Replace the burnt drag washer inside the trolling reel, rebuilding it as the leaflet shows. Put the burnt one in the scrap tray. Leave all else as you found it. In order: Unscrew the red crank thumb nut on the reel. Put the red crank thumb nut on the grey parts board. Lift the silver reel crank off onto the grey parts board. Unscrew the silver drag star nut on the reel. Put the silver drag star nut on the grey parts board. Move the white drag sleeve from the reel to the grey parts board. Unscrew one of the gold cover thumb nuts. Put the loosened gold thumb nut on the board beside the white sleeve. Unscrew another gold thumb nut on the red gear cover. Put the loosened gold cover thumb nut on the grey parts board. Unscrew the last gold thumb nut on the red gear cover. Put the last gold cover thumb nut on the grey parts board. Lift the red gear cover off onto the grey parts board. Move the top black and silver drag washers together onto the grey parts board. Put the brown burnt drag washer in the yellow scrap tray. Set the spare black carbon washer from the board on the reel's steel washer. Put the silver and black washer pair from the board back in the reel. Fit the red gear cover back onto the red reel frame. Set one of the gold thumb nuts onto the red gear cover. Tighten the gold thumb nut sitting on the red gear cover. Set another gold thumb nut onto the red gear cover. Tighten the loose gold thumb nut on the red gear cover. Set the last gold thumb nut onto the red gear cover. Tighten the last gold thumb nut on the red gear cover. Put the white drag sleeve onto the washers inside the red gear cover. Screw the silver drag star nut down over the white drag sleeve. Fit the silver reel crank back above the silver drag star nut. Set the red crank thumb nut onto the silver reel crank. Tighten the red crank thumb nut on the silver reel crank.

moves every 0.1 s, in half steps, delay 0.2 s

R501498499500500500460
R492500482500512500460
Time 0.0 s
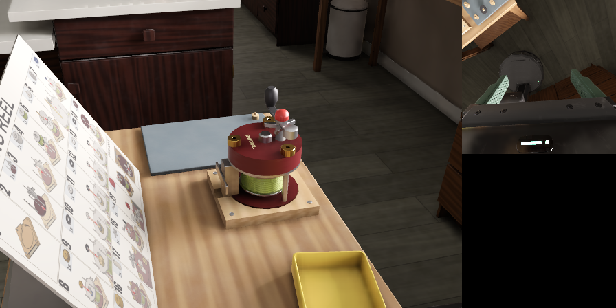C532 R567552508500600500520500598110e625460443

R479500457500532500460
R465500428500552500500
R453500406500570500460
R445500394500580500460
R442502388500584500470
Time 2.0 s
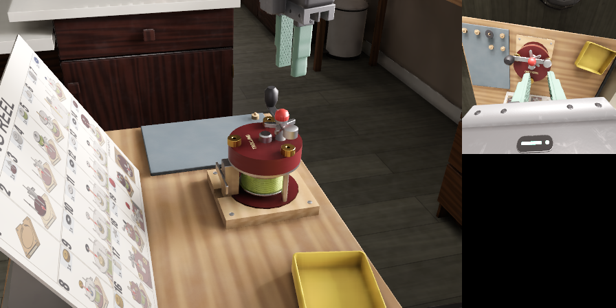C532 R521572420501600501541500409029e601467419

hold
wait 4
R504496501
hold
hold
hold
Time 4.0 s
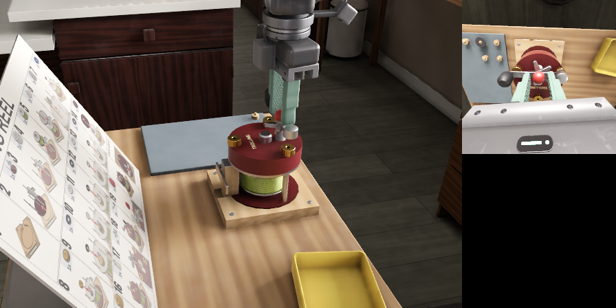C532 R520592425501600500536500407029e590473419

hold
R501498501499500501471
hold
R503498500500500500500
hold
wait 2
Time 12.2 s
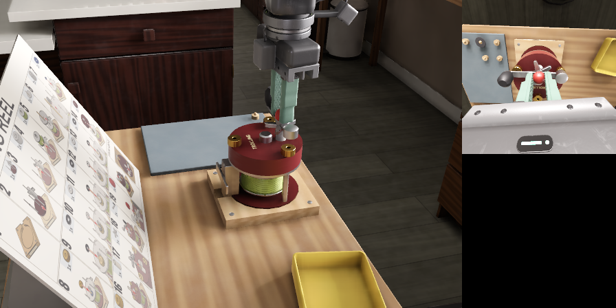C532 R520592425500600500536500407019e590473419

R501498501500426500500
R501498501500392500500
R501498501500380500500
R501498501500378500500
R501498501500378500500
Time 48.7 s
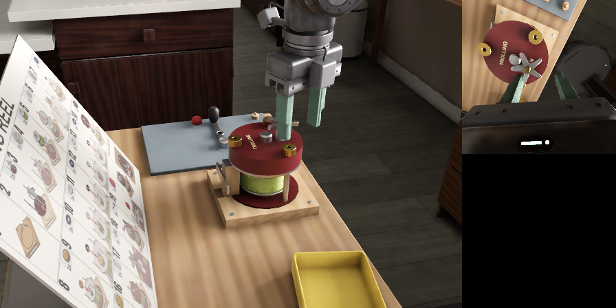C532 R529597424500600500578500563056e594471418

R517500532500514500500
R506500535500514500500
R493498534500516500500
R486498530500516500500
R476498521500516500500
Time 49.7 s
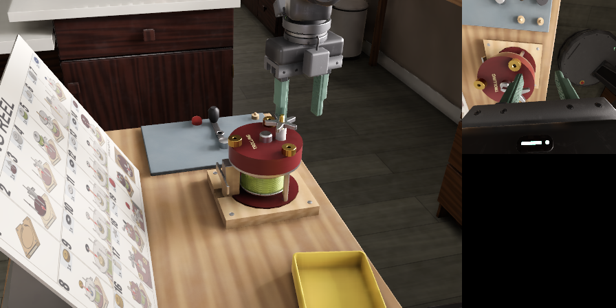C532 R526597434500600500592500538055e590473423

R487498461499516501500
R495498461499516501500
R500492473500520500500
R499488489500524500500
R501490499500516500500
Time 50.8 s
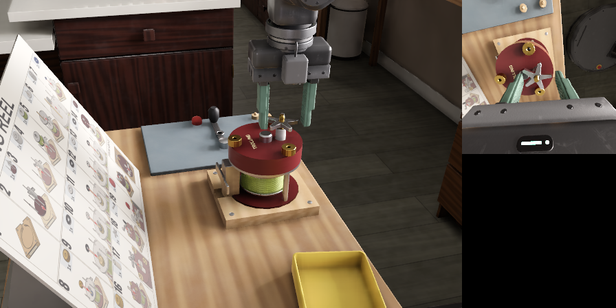C532 R521595425500600500599500515055e589473419

hold
hold
hold
R503498500500500500493
R503498500500500500504
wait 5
R503498503500458500500
R502498504500416500500
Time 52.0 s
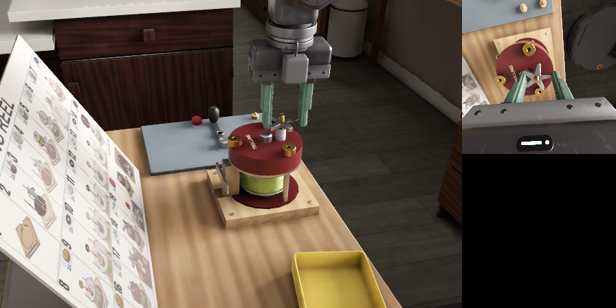C532 R521595425500600500599500515045e589473419

R502498504500398500500
R500498503500398500500
R499498504501396501500
R499498504501404501500
R500494500500440500500
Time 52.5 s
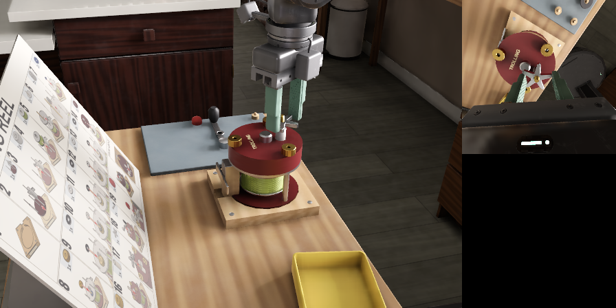C532 R521595426500600500560500580045e589473419

R500490500500478500500
hold
R503496500
hold
hold
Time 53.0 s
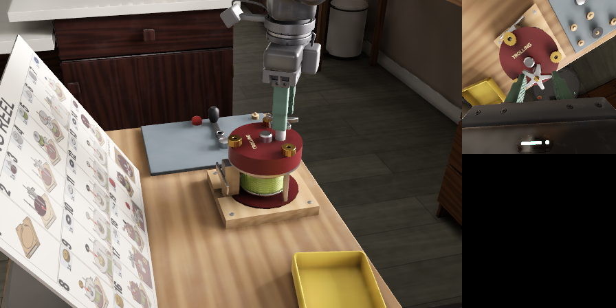C532 R521594426500600500527500596045e589473419

R501466501
R499438507500498500500
R489438542500490500500
R479460583500484500500
R469478612500480500500
R467490621500480500500
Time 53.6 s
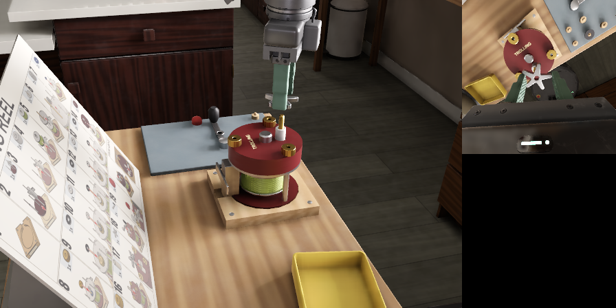C532 R520584429500600500524500597045e593470421

R467500624500478500500
R467512624500478500500
R468534616501478501500
R472560603501478501500
R477588582501478501500
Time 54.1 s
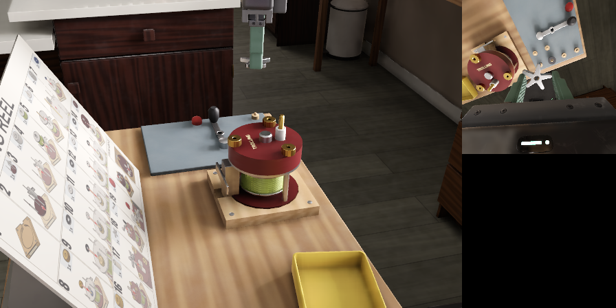C532 R509584464500600499503501600045e582478438

R485606562501478501500
R491618540501478501500
R494620524501478501500
R498606511501484501500
R501580501501488501500
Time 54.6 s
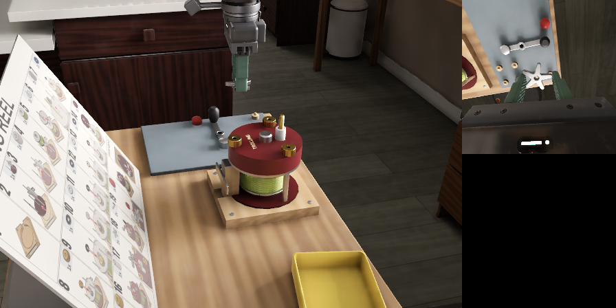C532 R504610482500600499483501598045e566495449

R503546497
R501520499500498500500
R501504499
R501500499
hold
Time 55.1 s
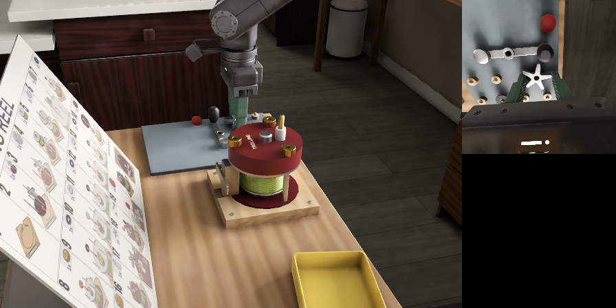C532 R504626483500600500475500597045e561501450

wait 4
R500500497
hold
hold
hold
R501500499500500500510
hold
hold
hold
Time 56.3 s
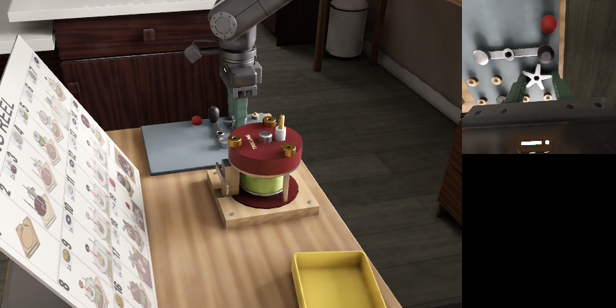C532 R504626483500600500475500597045e561502450

hold
hold
R501476501
R501438501
R503402497
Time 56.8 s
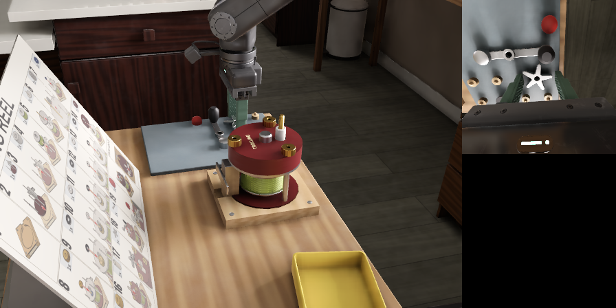C532 R504626482500600500475500597055e561502450

R505384488
R508384473
R513390453
R522406428
R529428405500498500500
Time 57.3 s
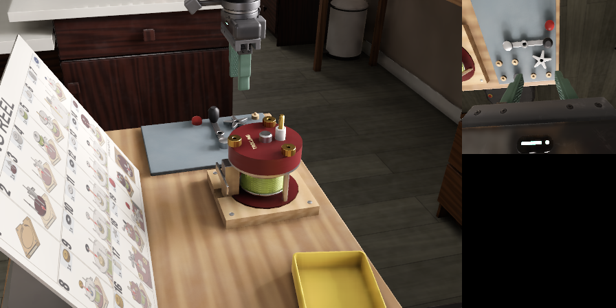C532 R505596477500600500475500597055e574485444

R532454389
R533476382
R535492381
R536500379
R536510382
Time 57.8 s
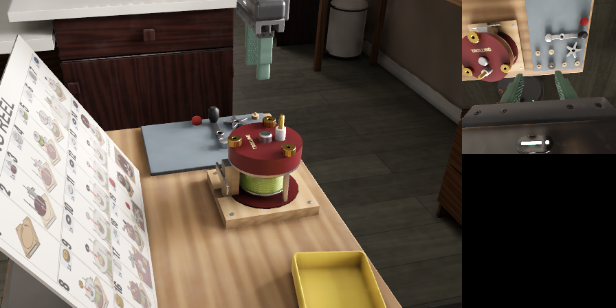C532 R513585448500600500474500597055e587474429

R532520389
R524530419
R512534463
R504528493
hold
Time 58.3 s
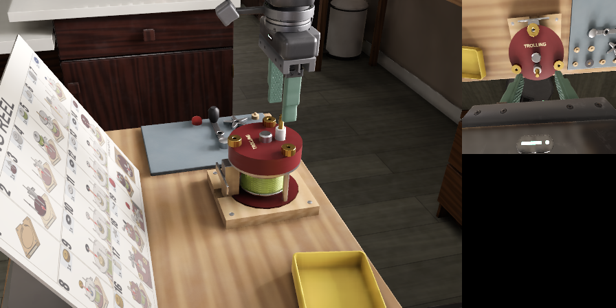C532 R520591425500600500474500597055e590472419

R503502503
R504498501500498500500
R501498501
hold
R501498501500500500471
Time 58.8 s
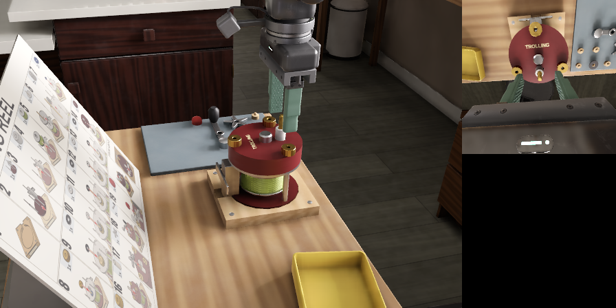C532 R520593425500600500473500596055e589473419

hold
hold
hold
hold
hold
R503504500
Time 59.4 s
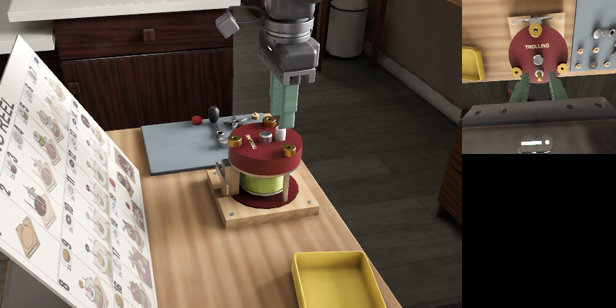C532 R520593425500600500473500596026e589473419

R503514500
R501524501
R501530501
R503524500
R503512500
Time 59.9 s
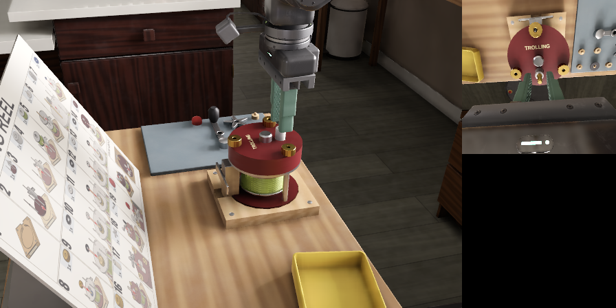C532 R520597425500600500473500596026e586475418

R503504500
hold
hold
R501498501
hold
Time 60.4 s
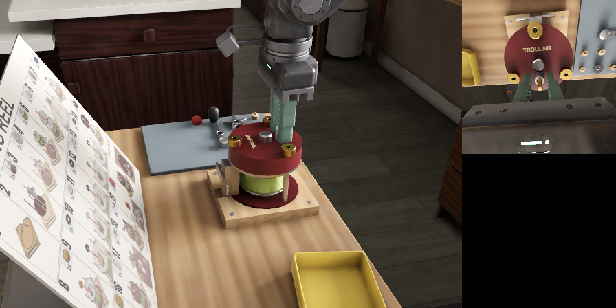C532 R520600425500600500473500596026e585476418

hold
hold
R503498503
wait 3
R501500501499500501474
hold
R501498501500500500500
hold
hold
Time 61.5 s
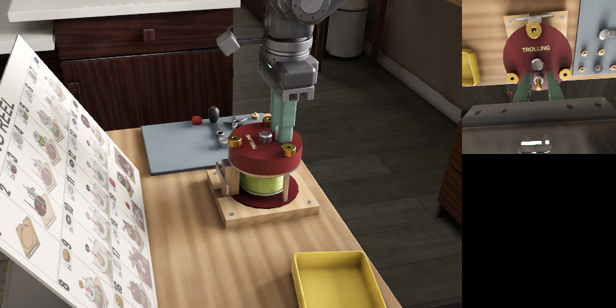C532 R520600425500600500473500596026e585475418

hold
R503494500
R503488500
R503472500
R501456501
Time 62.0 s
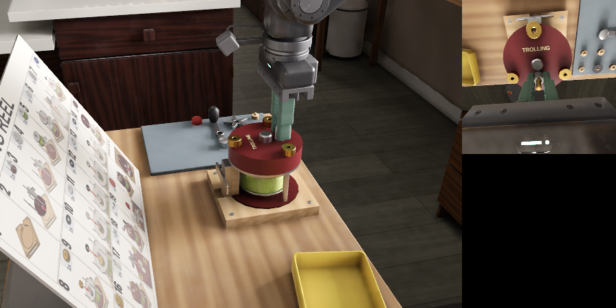C532 R520599425500600500473500596015e586475418

R501446501
R503446500
R503460500
R501480501
hold
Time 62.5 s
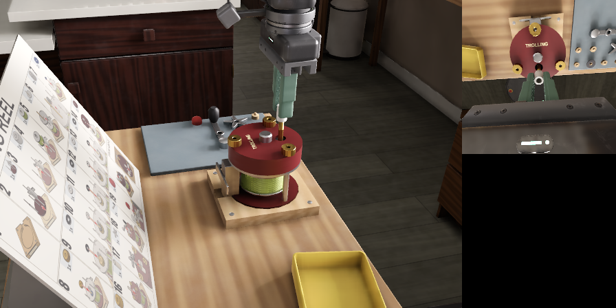C532 R520587425500600500473500596015e593471419

hold
R503500500
hold
hold
R503500500
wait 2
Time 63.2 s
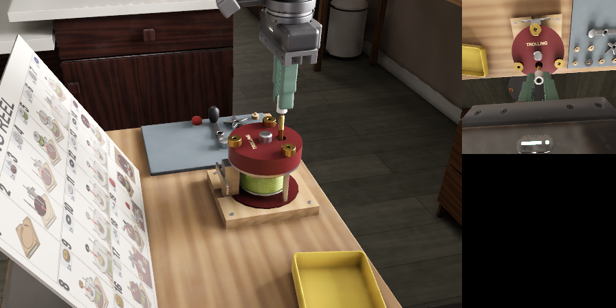C532 R520586425500600500473500596015e593471419

R503498500
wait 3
R499494504
R481482521500502500500
R458474540500506500500
R430480563500508500500
R414496578500510500500
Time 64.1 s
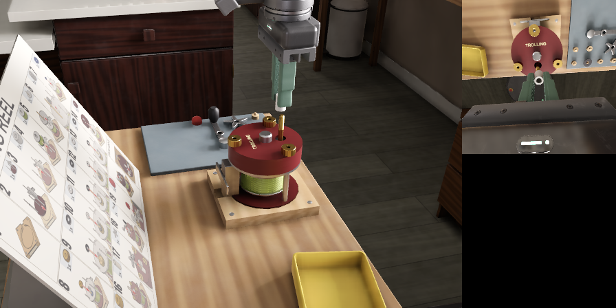C532 R519585427500600500474500597015e593471420

R414526581500510500500
R425556572501510501500
R445588553500510503500
R464612535500510503500
R481622518501508501500
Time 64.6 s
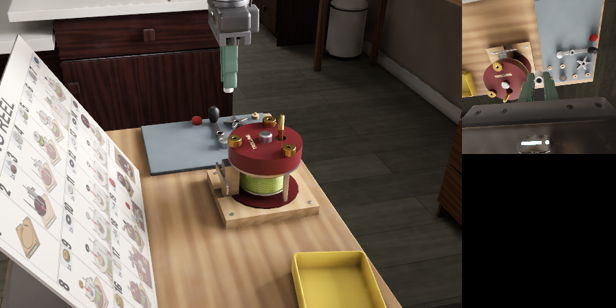C532 R496591447501600500483500599015e571486429

R492618509501508501500
R499594501
R503566500
R503536500
R503516500
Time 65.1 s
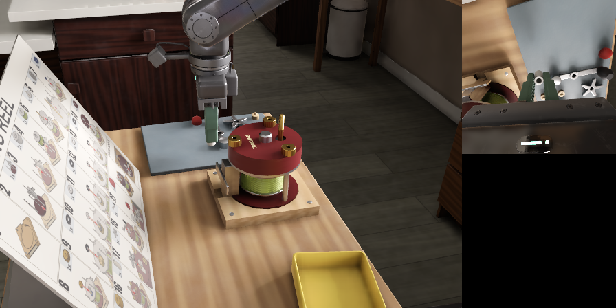C532 R492620450500600500490500599015e559501431

hold
hold
R501500499500500500514
hold
hold
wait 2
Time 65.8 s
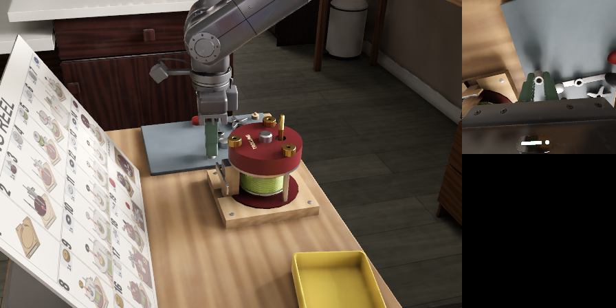C532 R492623450500600500490500599015e558502431

hold
R501492501
R501470501
R503448500500508500500
R504436498500550500500
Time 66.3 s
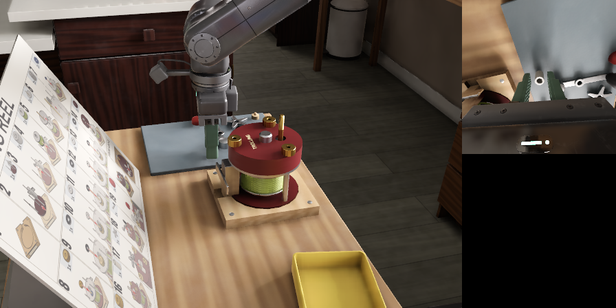C532 R492622450500600500490500599029e559500431

R504436498500594500500
R508438497500614500500
R512442495500616500500
R519444490500616500500
R526448486500618500500
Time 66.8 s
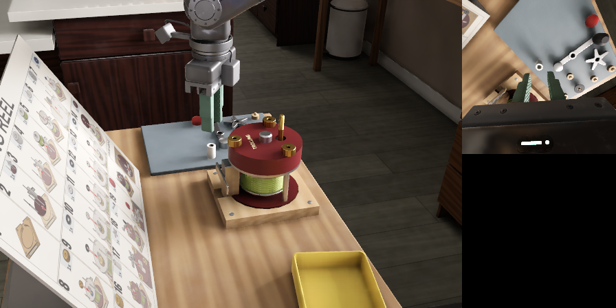C532 R493606450500600500554500584029e566492430

R534456480500618500500
R544466475500618500500
R549480472500616500500
R551490470500616500500
R551496470500618500500
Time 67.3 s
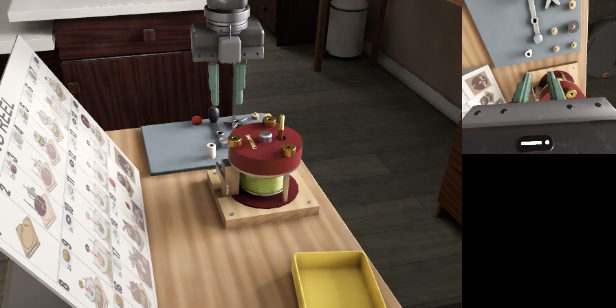C532 R501595445500600500600500491029e576482427

R552498469500616500500
R549500472500608500500
R543498476500594500500
R526498486500558500500
hold
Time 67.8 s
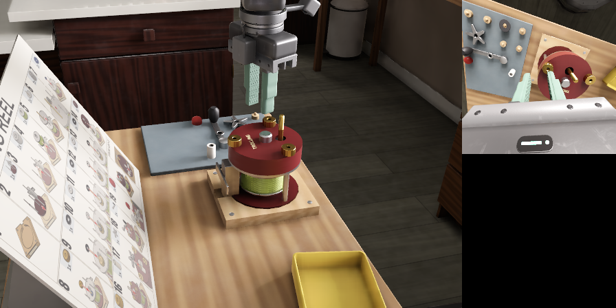C532 R514595437500600500544500410029e585476424

hold
hold
hold
hold
R503512500
R500524500
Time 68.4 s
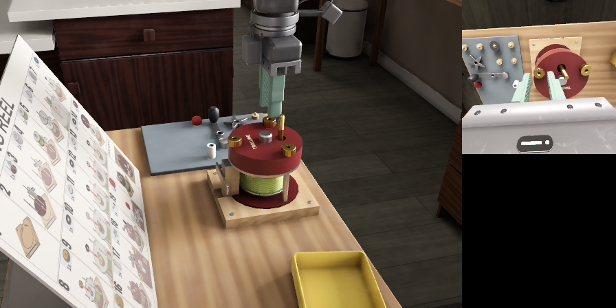C532 R516594436501600500528500404029e585475424

R500528500
R500522500
R503514500
R503506500
hold
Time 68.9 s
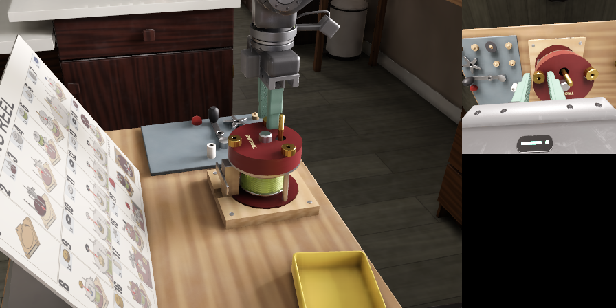C532 R516601436501600500528500404029e582478423

hold
R501500501499500501471
hold
R503498500
hold
hold
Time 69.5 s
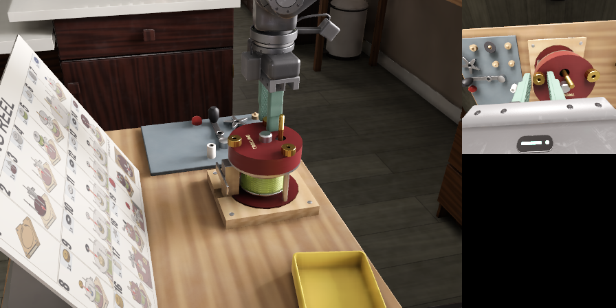C532 R516601436500600500528500404020e582478423

hold
R503498500500474500500
R503498500500426500500
R503498500500392500500
R503498500500380500500
R503498500500378500500
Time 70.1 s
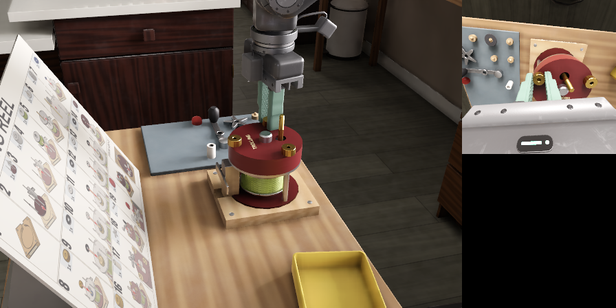C532 R516601436500600500560500420020e582478423

R503498500500378500500
R503498500500378500500
R501498499500378500500
R501498499500378500500
R501498499500378500500
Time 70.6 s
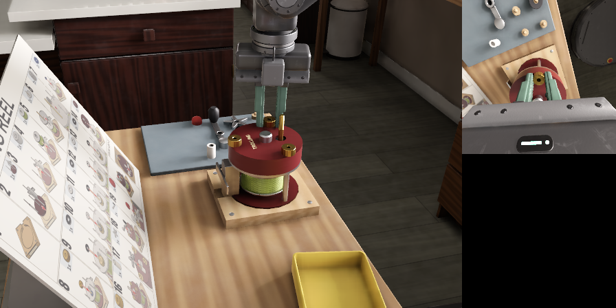C532 R516601436500600500598500519020e582478423

R501498499500378500500
R503498500500378500500
R501498499500378500500
R501498499500378500500
R501498499500380500500
